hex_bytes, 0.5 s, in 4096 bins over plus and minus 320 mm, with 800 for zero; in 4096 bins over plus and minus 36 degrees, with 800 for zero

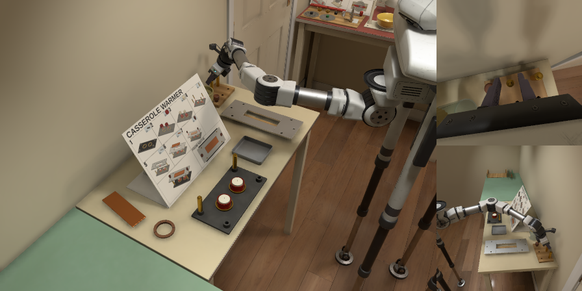R -46 928 1511, -45 85 27, 51 0 86, 36. Base. Camera 1011, -1 66 75, 100 1 0

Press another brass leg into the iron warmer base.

7BE80086D7FA80B7FDAB6800800800
